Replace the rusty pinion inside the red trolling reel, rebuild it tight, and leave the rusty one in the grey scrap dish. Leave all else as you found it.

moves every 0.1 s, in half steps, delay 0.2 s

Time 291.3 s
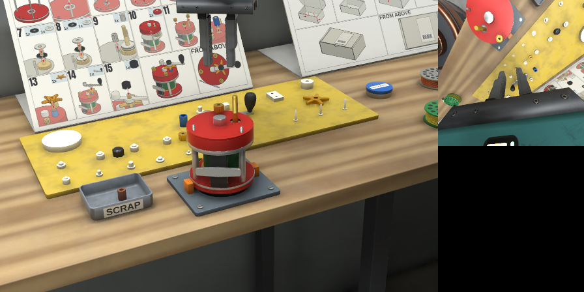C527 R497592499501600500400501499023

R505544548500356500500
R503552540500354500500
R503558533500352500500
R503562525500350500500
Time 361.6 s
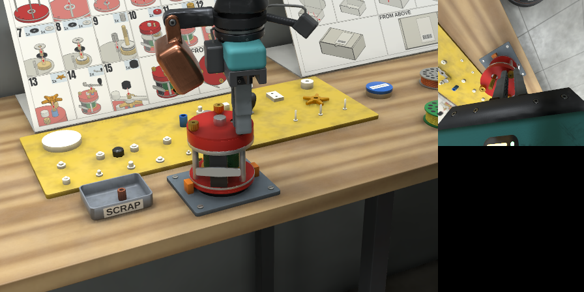C527 R504602462501600499484500401013

R500498500502656501500
R500498500503654501500
R501498502501654502500
R502498501500656500500
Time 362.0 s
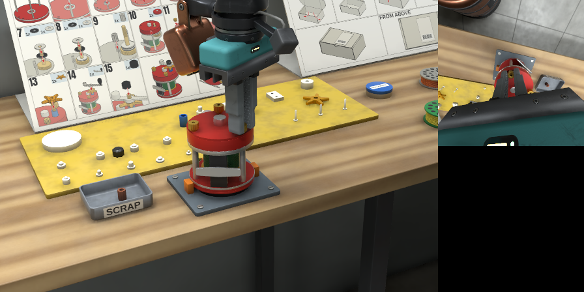C527 R504602462500600499423500437014

R503498499500658500500
R502498499500658500500
R502498500500656500500
R502498500500656500500
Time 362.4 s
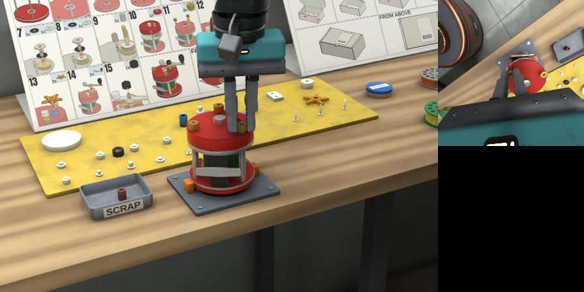C527 R504602463500600500403500524013

R502498499500658500500
R502498499500658500500
R503498500500658500500
R502498501500640500500
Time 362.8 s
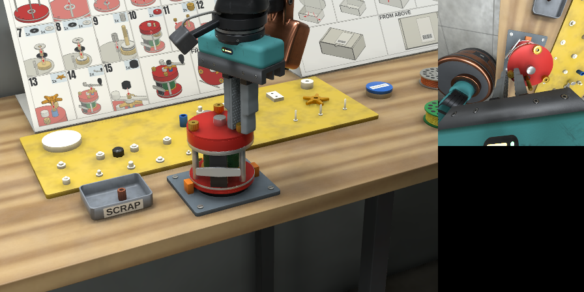C527 R504602462500600500452500588014

R502498501500598500500
hold
hold
hold
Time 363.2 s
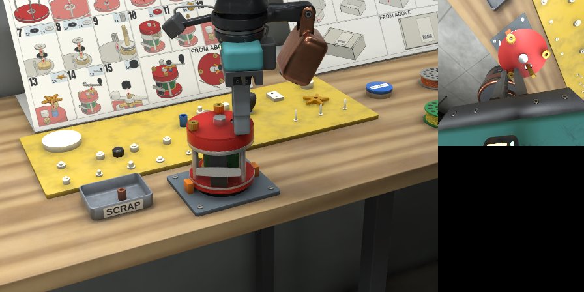C527 R504602463500600500501500600014

hold
hold
R504498500500502500510
hold
hold
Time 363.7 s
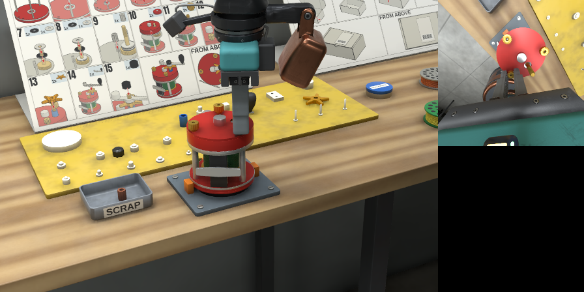C527 R504602463500600500502500600013

R502496500
R502488500500496500500
R502466502500488500500
R498446510500466500500
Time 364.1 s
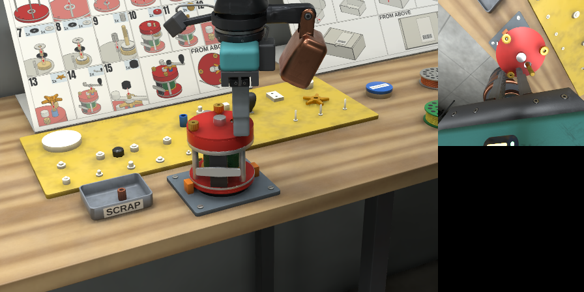C527 R504602463500600500503500600023

R490434530500430502500
R481438549500396502500
R472456569500376500500
R466474582500366500500
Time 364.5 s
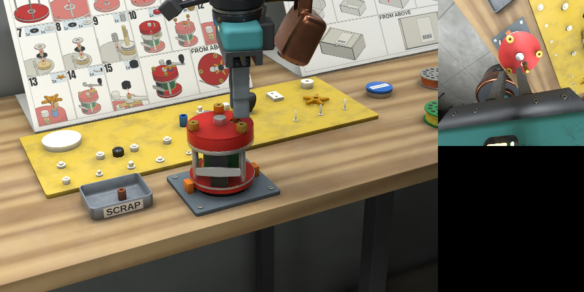C527 R503594466500600500474500597021

R457488595502364501500
R462496593502362501500
R466496593501362501500
R465498594501360502500
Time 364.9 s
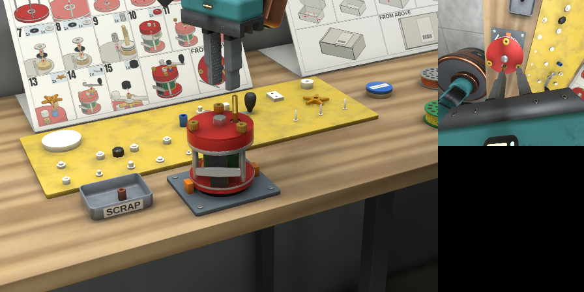C527 R497591479500600499417501556023

R463500595501358502500
R463504595500356502500
R464508594500356502500
R463516594500356500500
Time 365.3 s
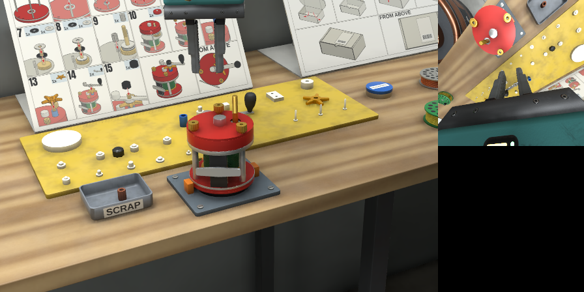C527 R490591495500600500403500475023

R466528590500358500500
R468538586500358500500
R471552578499356501500
R474566568500354503500
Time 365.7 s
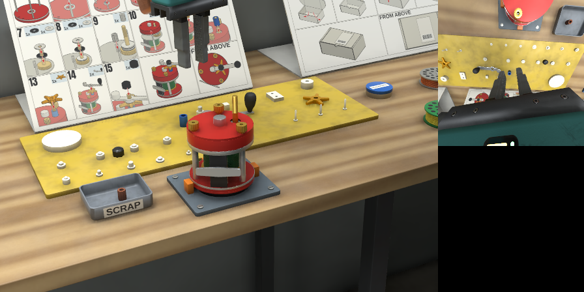C527 R485595507501600500439500421023

R479582556501356502500
R485592542501362502500
R492592527500386500500
R496582516500426500500
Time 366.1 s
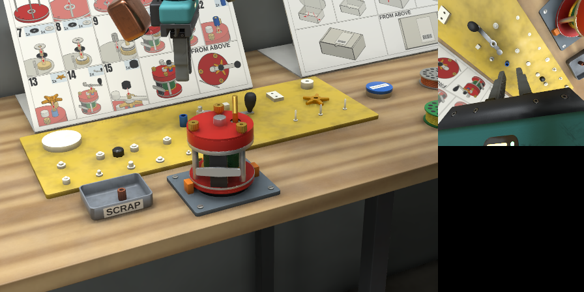C527 R481607517500600500511500401023

R500560506
R501536503
hold
hold
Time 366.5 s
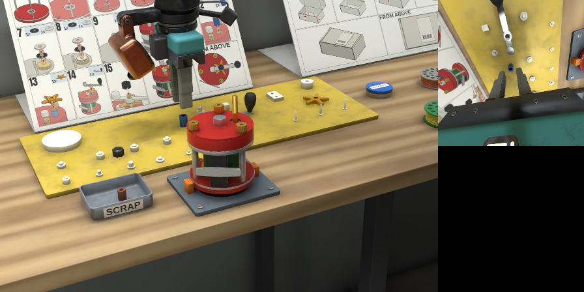C527 R480618518501600500541500409023

hold
R503498499
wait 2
R502512501
R502524501500498500500
R502530501
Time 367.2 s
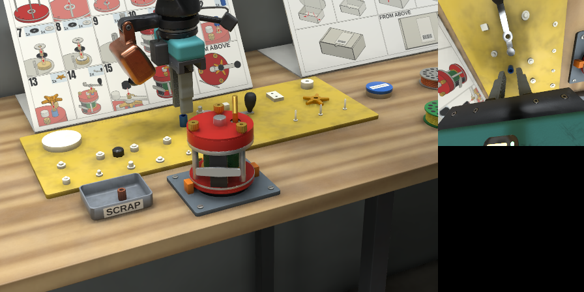C527 R480619518500600500542500409023

R503528499
hold
hold
R502500501
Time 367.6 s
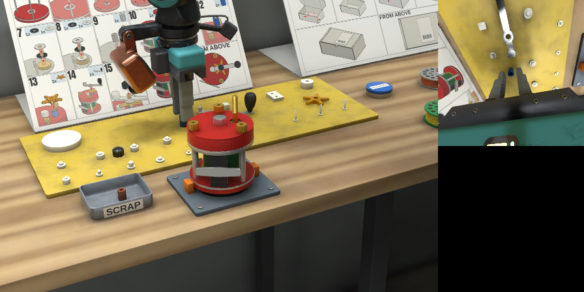C527 R480624518501600500542500409023

hold
R502498501501500503486
hold
hold
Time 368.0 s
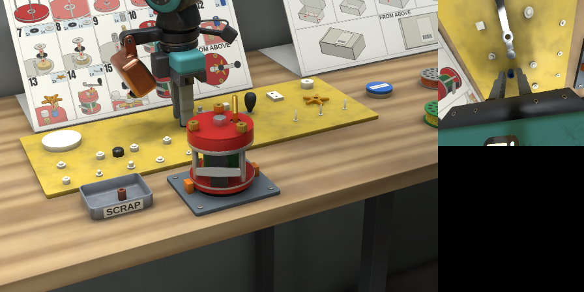C527 R480624519501600500542500409022

R503498499500500500500
hold
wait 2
R503476499
R503450499
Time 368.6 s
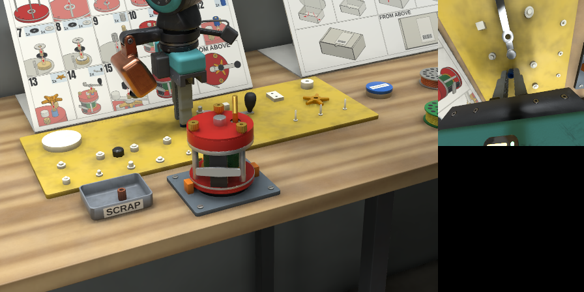C527 R480624519500600500542500409013

R504414495
R507386490
R513366477
R520354463
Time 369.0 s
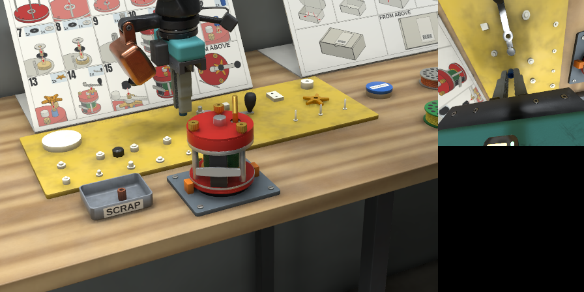C527 R480615518500600500542500409013

R531358439
R543372414
R554402389
R563434370
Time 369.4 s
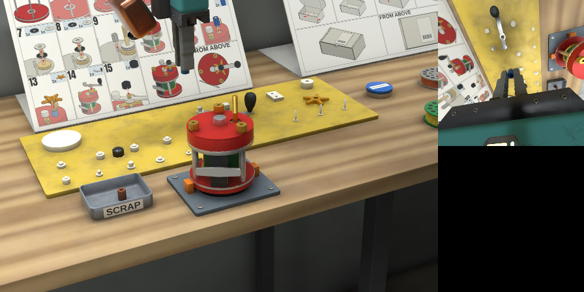C527 R485591508500600500543500409013

R569462358
R571482354
R568494360
R564502373
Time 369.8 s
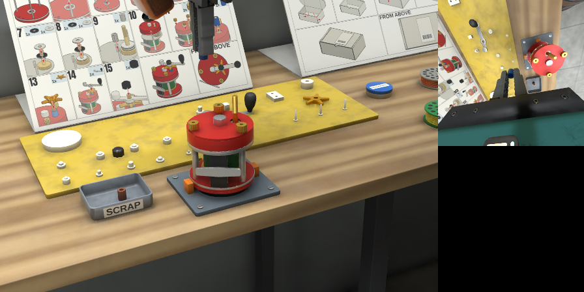C527 R493585490500600501542501409013

R548516408
R532528442
R515528472
hold
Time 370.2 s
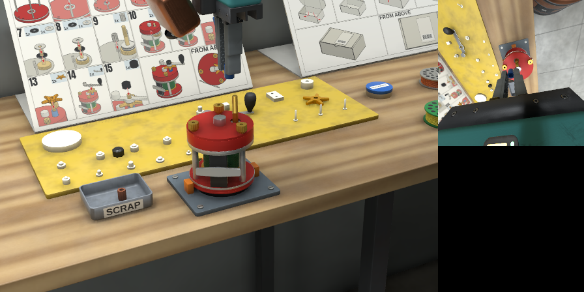C527 R501587473500600501543501410013

hold
hold
hold
hold
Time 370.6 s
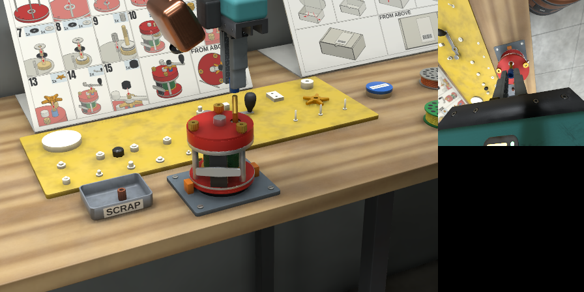C527 R502590472500600500542500409013

R503500499
R503504499
R503508499
R502508501
R502508501
R504510502
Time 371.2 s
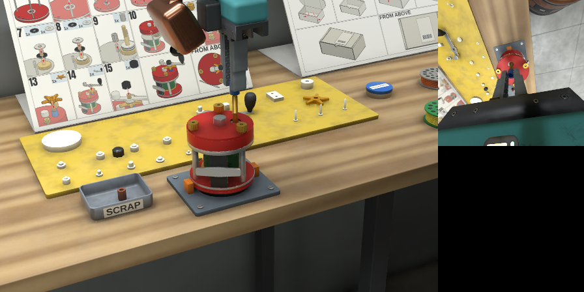C527 R502591472500600500542500409013

R504512500
R503514499
R503514499
R503514499
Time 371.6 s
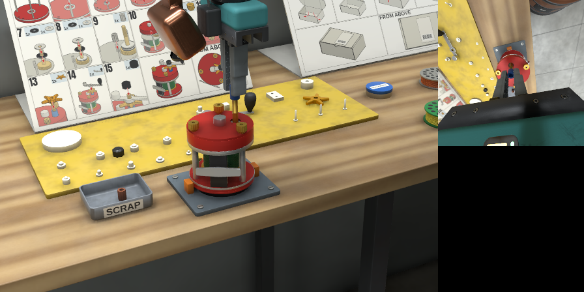C527 R502593472500600500542500409013

R503514499
R502512501
R502512501
R502512501
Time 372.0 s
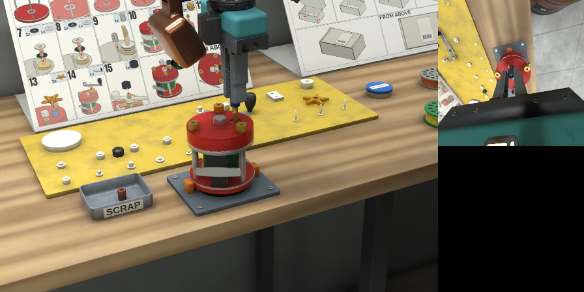C527 R502596472500600500542500409013

R503514499
R503514499
R504514500
R504514500
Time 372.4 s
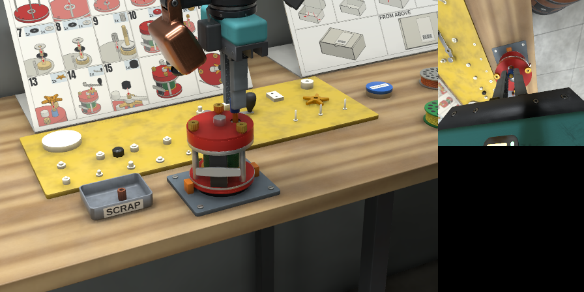C527 R502598472500600500542500409013

R504512500
R503510499
R503508499
R503506499
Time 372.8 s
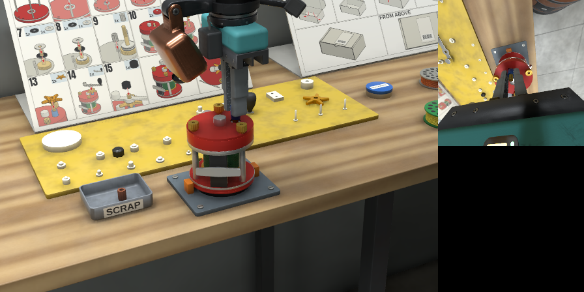C527 R502601472500600500542500409013

R503506499
R502504501
R502504501
R502504501
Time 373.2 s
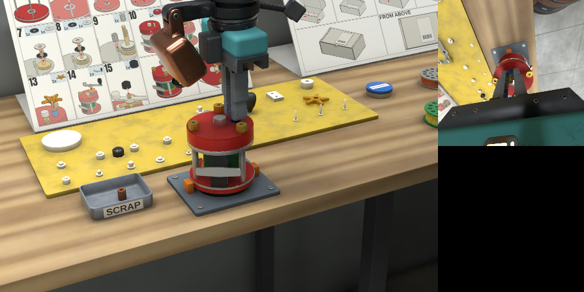C527 R502602472500600500542500409013

R503504499
hold
hold
hold
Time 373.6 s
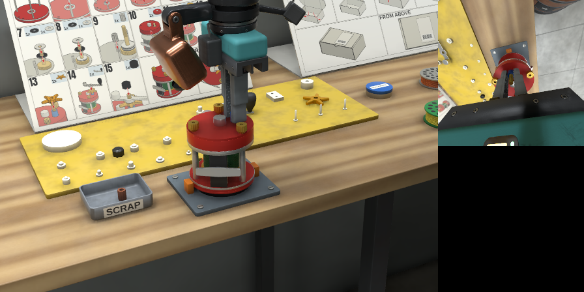C527 R502602472500600500542500409013

R503500499500500500511
hold
hold
hold
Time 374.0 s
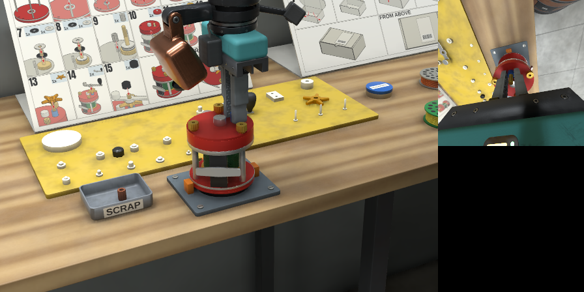C527 R502603472500600500542500409024

R504484502
R504462502
R506442505
R510428511
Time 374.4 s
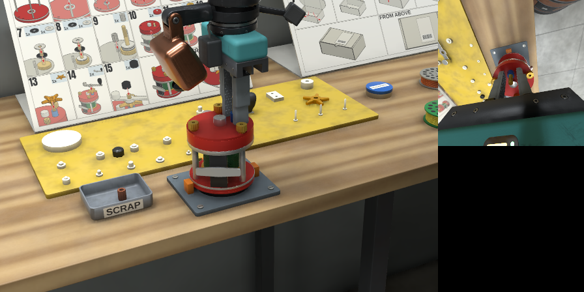C527 R502601472500600500542500409024

R522434537500502500536
R543454573
R562476608
R576490632
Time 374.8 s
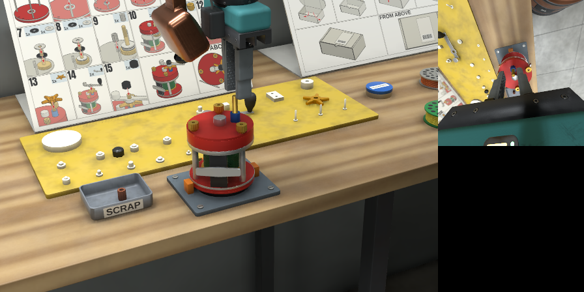C527 R506591478500600500542500409058

R582496643
R584498648500502500500
R585500651
R585506651
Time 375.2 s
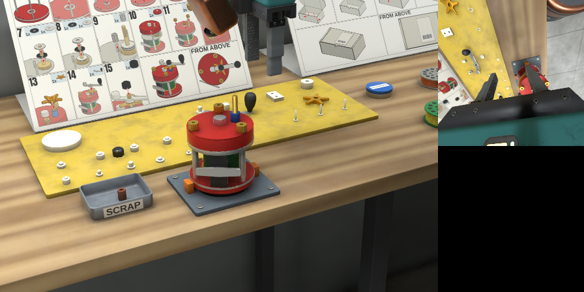C527 R516591497500600500542500409060

R587518649
R584534645
R579558636
R570584623503502499500
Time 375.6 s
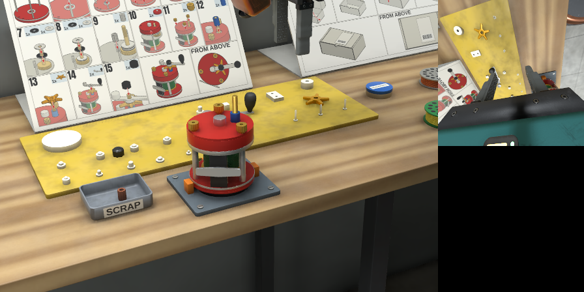C527 R530594523500600499541499409060

R558608600
R543622571
R526618544
R515600522
